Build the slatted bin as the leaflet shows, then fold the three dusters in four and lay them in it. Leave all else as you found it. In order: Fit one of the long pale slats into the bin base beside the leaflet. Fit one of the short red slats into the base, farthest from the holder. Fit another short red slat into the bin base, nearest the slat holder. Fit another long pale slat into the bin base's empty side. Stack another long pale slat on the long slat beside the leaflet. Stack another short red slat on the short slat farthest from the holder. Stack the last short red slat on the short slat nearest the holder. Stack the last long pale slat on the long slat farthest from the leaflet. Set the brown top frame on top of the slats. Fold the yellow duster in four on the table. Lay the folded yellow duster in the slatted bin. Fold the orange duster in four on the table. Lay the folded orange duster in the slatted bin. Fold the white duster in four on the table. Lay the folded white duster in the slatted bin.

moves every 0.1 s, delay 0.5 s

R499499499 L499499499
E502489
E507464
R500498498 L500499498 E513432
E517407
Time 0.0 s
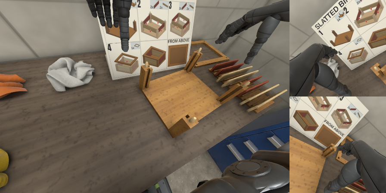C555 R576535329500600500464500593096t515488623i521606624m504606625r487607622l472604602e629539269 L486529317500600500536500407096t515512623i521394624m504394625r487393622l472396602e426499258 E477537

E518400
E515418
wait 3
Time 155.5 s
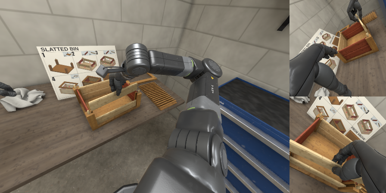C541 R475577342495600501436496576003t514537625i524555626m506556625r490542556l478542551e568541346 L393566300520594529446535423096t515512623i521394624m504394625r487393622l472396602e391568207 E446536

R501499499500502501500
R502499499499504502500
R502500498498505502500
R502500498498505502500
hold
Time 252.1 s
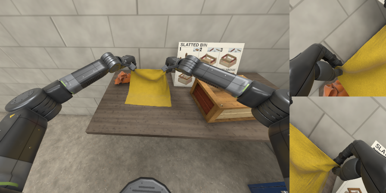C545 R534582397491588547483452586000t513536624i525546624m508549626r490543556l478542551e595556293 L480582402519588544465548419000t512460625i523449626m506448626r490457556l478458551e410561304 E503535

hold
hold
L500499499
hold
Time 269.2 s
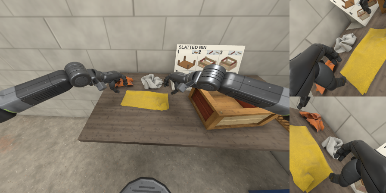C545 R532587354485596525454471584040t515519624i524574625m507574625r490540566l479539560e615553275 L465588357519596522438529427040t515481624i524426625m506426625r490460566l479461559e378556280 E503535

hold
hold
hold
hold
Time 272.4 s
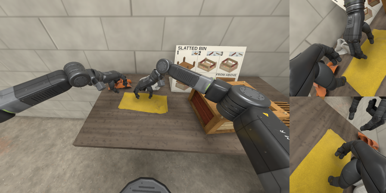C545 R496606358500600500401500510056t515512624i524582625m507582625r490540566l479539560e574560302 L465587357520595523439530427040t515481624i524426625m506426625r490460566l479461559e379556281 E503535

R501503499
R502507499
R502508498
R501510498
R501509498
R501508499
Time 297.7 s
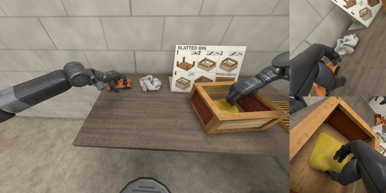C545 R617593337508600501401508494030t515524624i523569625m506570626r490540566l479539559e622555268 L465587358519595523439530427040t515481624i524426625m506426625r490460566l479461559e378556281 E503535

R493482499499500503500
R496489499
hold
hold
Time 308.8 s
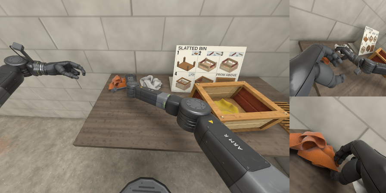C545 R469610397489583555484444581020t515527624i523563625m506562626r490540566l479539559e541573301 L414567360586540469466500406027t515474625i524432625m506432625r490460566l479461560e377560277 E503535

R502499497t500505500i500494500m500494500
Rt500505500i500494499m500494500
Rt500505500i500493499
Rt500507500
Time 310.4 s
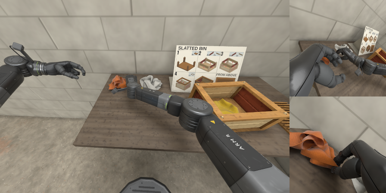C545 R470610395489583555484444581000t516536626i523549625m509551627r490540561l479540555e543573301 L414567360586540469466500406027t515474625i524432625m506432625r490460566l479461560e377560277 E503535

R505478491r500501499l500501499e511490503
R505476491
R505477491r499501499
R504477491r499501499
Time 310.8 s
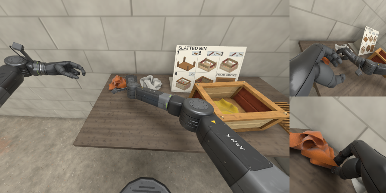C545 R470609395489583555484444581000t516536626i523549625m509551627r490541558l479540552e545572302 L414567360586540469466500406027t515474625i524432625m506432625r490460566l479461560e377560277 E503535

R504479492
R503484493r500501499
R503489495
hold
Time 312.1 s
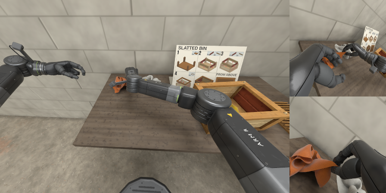C545 R473593389489582556484443581000t516536626i523549625m509551627r490543556l478541551e553564304 L414567360586540469466500406027t515474625i524432625m506432625r490460566l479461560e377560277 E503535

R502468484
R503469483
R505470483
R506469483
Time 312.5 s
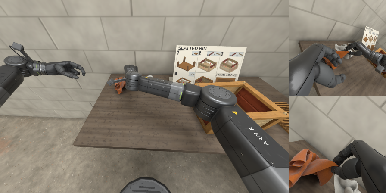C545 R473585384488582556483443580000t516536626i523549625m509551627r490543556l478541551e556559305 L414567360586540469466500406027t515474625i524432625m506432625r490460566l479461560e377560277 E503535

R507470483e507482499
R508470484e506481499
R509471484e508482498
R510472483
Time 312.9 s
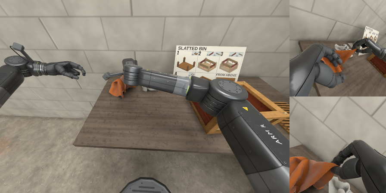C545 R473574378488582556483443581000t516536626i523549625m509551627r490543556l478541551e559553305 L414568360586540469466500406027t515474625i524432625m506432625r490460566l479461560e377560277 E503535

R510471483
R510471483
R510471483
R510471484
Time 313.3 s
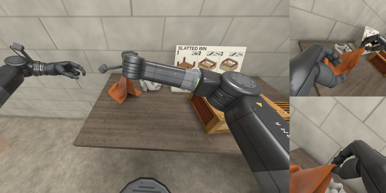C545 R476562372488582556483443581000t516536626i523549625m509551627r490543556l478541551e563546304 L414567360586540469466500406027t515474625i524432625m506432625r490460566l479461560e377560277 E503535

R510471484e505483496
R511471484e506481495
R512471485500501500500
R512472486500502500500
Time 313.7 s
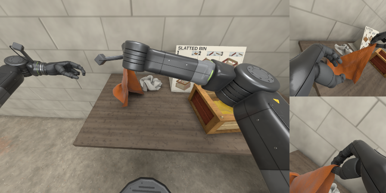C545 R479551366488582556483443580000t516536626i523549625m509551627r490543556l478541551e567541303 L414567360586540469466500406027t515474625i524432625m506432625r490460566l479461560e377560277 E503535

R511475488
R511477490501502500500
R511479491
R511480492501502500500
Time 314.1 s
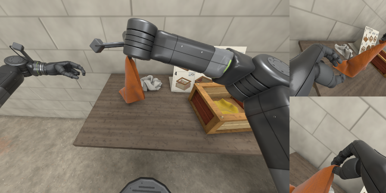C545 R483540360488582556483443581000t516536626i523549625m509551627r490543556l478541551e570534301 L414567360586540469466500406027t515474625i524432625m506432625r490460566l479461560e377560277 E503535

R512480492501502500500
R512480493501502500500e505489495
R513480493501503500500e504487494
R513479493502503500500
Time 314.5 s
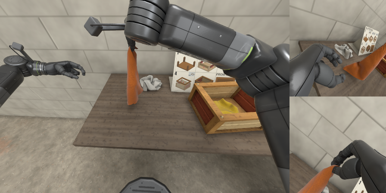C545 R487530356490582557485443581000t516536626i523549625m509551627r490543556l478541551e572529299 L414567360586540469466500406027t515474625i524432625m506432625r490460566l479461560e377560277 E503535

R513480493502503501500
R512481493
R511484494501502500500
R508487495
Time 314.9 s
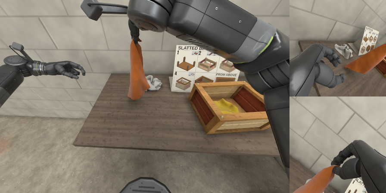C545 R491523353491581558487442580000t516536626i523549625m509551627r490543556l478541551e574525297 L414568361586540469466500406027t515474625i524432625m506432625r490460566l479461560e377560277 E503535

R505492497
R502497498500501500500
R501499499
R501499499
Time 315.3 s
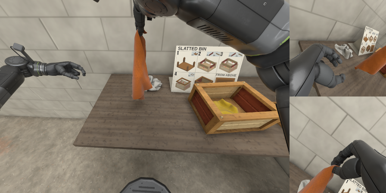C545 R496516351493580560491440579000t516536626i523549625m509551627r490543556l478541551e576522295 L414568361586540469466500406027t515474625i524432625m506432625r490460566l479461560e377560277 E503535

hold
hold
hold
hold
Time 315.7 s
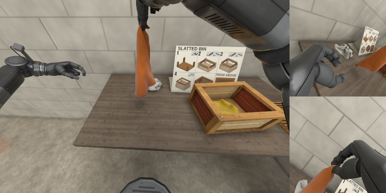C545 R497514351494580560492440579000t516536626i523549625m509551627r490543556l478541551e576521295 L414568361586540469466500406027t515474625i524432625m506432625r490460566l479461560e377560278 E503535

hold
hold
hold
hold
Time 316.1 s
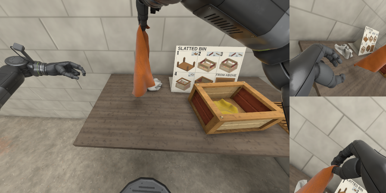C545 R497514351494580560492440579000t516536626i523549625m509551627r490543556l478541551e576521295 L414568361586540469466500406027t515474625i524432625m506432625r490460566l479461560e377560278 E503535

hold
hold
hold
hold
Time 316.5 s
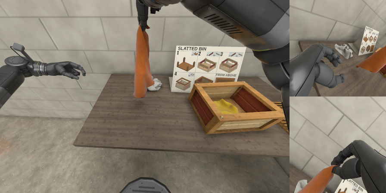C545 R497514351494580560492440579000t516536626i523549625m509551627r490543556l478541551e576521295 L414568361586540469466500406027t515474625i524432625m506432625r490460566l479461560e377560278 E503535

hold
hold
hold
hold
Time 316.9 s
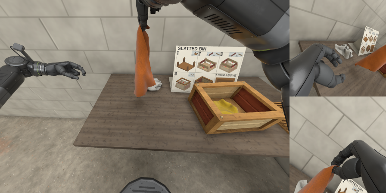C545 R497514351494580560492440579000t516536626i523549625m509551627r490543556l478541551e576521295 L414568361586540469466500406027t515474625i524432625m506432625r490460566l479461560e377560278 E503535

hold
hold
hold
hold
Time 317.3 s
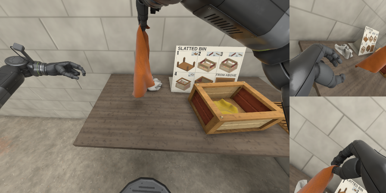C545 R497514351494580560492440579000t516536626i523549625m509551627r490543556l478541551e576521295 L414568361586540469466500406027t515474625i524432625m506432625r490460566l479461560e377560278 E503535

hold
hold
hold
hold
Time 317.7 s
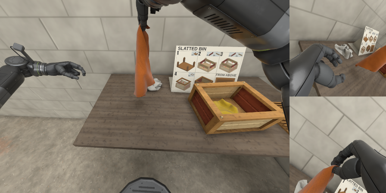C545 R497514351494580560492440579000t516536626i523549625m509551627r490543556l478541551e576521295 L414568361586540469466500406027t515474625i524432625m506432625r490460566l479461560e377560278 E503535

hold
hold
hold
hold
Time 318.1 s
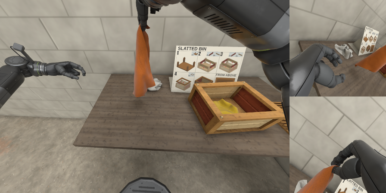C545 R497514351494580560492440579000t516536626i523549625m509551627r490543556l478541551e576521295 L414568361586540469466500406027t515474625i524432625m506432625r490460566l479461560e377560278 E503535

hold
hold
hold
hold
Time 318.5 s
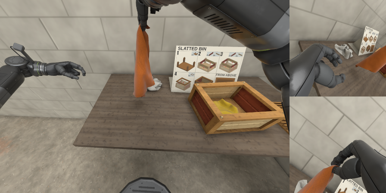C545 R497514351494580560492440579000t516536626i523549625m509551627r490543556l478541551e576521295 L414568361586540469466500406027t515474625i524432625m506432625r490460566l479461560e377560278 E503535

hold
hold
hold
hold
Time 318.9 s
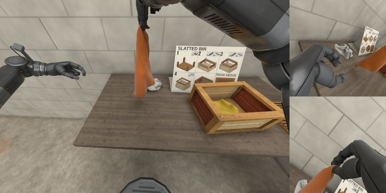C545 R497514351494580560492440579000t516536626i523549625m509551627r490543556l478541551e576521295 L414568361586540469466500406027t515474625i524432625m506432625r490460566l479461560e377560278 E503535

hold
hold
hold
hold
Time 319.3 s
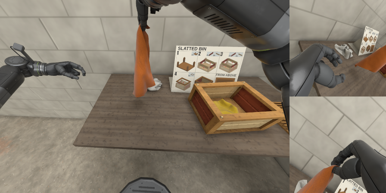C545 R497514351494580560492440579000t516536626i523549625m509551627r490543556l478541551e576521295 L414568361586540469466500406027t515474625i524432625m506432625r490460566l479461560e377560278 E503535

R502499498500497501500 L503498499
R502499497500493501500 L505499499500501500500
R503499496500489500500 L507499498500502500500
R504499495501486500500 L509500498500502500500
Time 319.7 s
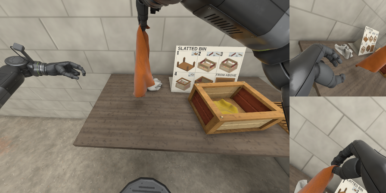C545 R497514351494580560492440579000t516536626i523549625m509551627r490543556l478541551e576521295 L414568361586540469466500406027t515474625i524432625m506432625r490460566l479461560e377560278 E503535

R504500494501484500500 L509500498500502499500
R504500494500484501500e519511498 L509500499500502499500
R503500495500484500500 L509499499500502499500
R503499495500484500500 L509499499499502500500
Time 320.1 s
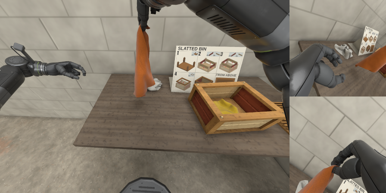C545 R497514350491580560489440579000t516536626i523549625m509551627r490543556l478541551e578522295 L415568361586540468465500406027t515474625i524432625m506432625r490460566l479461560e377560278 E503535

R503499495500484500500 L510499498499502500500e505508505
R503500495500484501500 L510500498500502499500e504507506
R503500495500484501500 L510501498500502499500e504507505
R503500495500484500500 L509500499500502499500e504502505
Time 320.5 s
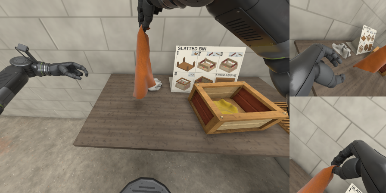C545 R498514348478580556471439574000t516536626i523549625m509551627r490543556l478541551e587528293 L418568360585539465462500407027t515474625i524432625m506432625r490460566l479461560e378561279 E503535

R503499495500484500500 L509499499500503499500
R503500495500484500500 L509500499
R503501496500485500500 L509500499499502500500
R503500496500484500500 L509500498499502500500
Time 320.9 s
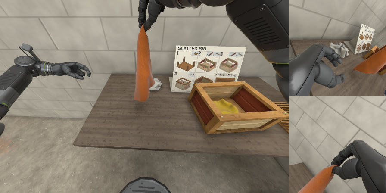C545 R498514347466579551456439566000t516536626i523549625m509551627r490543556l478541551e592533292 L422569360584538463460500409027t515474625i524432625m506432625r490460566l479461560e379563280 E503535

R503499496500484501500 L509499498500502499500
R503499495500484501500 L510500498500502499500
R502500495500484500500 L509500499500502499500
R502500495500484500500 L509499499500502500500
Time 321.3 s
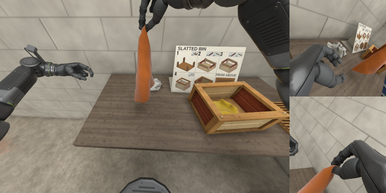C545 R498515345457580542442439555000t516536626i523549625m509551627r490543556l478541551e594538292 L425569360584537460457500410027t515474625i524432625m506432625r490460566l479461560e380564282 E503535

R502500495500484500500 L509499499500502500500
R502500494500484500500 L510499499499502499500
R502500494500484500500 L510500499499502499500
R502500495500484500500 L509500499500502499500
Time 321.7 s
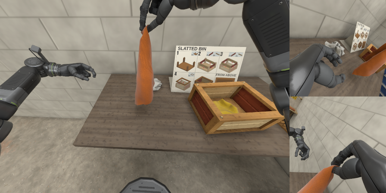C545 R499515343448579532432439541000t516536626i523549625m509551627r490543556l478541551e594543294 L428570360583536457454500411027t515474625i524432625m506432625r490460566l479461560e381565283 E503535

R502499495500485500500 L509500498500502500500
R502499495500485500500 L509500498500503499500
R502500495500484500500 L510500498
R502500495500484500500 L510500499500502499500
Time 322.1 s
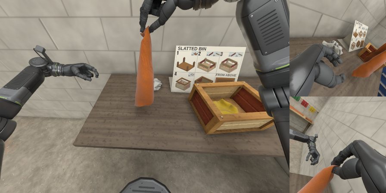C545 R499515341443579520425439525000t516536626i523549625m509551627r490543556l478541551e590547296 L431570360582535455452499412027t515474625i524432625m506432625r490460566l479461560e383566284 E503535

R501500495500484500500 L509500499499502500500
R501499494500484500500 L509500498499502500500e506506506
R502500494500484500500e483493505 L509499498500502499500
R502500495500485500500 L510500498500502499500
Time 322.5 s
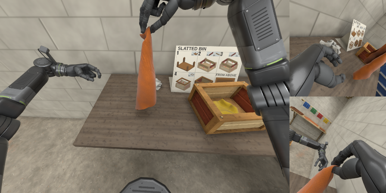C545 R499516339440579507421439509000t516536626i523549625m509551627r490543556l478541551e584548299 L435571359581534452449500414027t515474625i524432625m506432625r490460566l479461560e384566285 E503535

R501499495500485500500 L509499499500502499500
R501499495500485500500 L509500498500502500500
R501499495500487500500 L508500499500502500500
R501499496501490500500 L506499499
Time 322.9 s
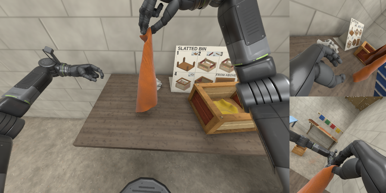C545 R499516337439579493421439491000t516536626i523549625m509551627r490543556l478541551e577547301 L438571359580533449447499416027t515474625i524432625m506432625r490460566l479461560e386568287 E503535

L504498499500501500500
hold
hold
hold
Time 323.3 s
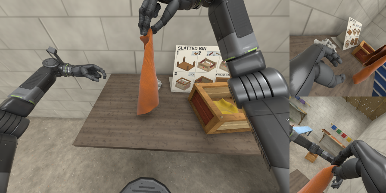C545 R499516335442579481425439475000t516536626i523549625m509551627r490543556l478541551e570543302 L441571359578532447444500417027t515474625i524432625m506432625r490460566l479461560e387569288 E503535

hold
hold
hold
hold
